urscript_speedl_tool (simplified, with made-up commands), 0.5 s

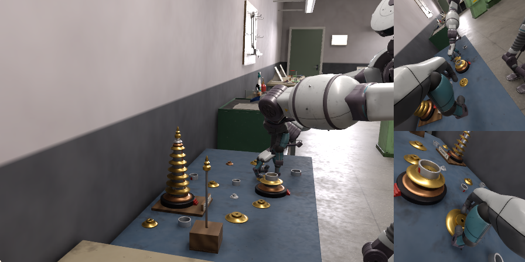R 345 593 1686, -3 100 -2, -97 -3 -25, 24, tips 24 27 133, 25 89 135, 9 54 93. L 280 360 1190, 1 100 3, -17 3 -99, 30, tips 24 -23 134, 24 -93 136, 9 -55 93. Base. Camera 603, 0 21 98, 100 -1 0

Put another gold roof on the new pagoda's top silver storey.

right: speedl(in_tool([0.000, 0.000, -0.004, 0.00, 0.00, 0.00]), a=5)
right: rq_move(243)
right: set_thumb([0.002, 0.017, -0.006])
right: set_index([0.005, -0.021, -0.007])
right: set_middle([0.000, 0.000, -0.007])
left: speedl(in_tool([0.000, 0.000, 0.000, 0.00, 0.00, 0.00]), a=5)
left: rq_move(190)
left: set_thumb([0.000, 0.000, 0.000])
left: set_index([0.000, 0.000, 0.000])
left: set_middle([0.000, 0.000, 0.000])
set_base([0.000, 0.000, 0.000])
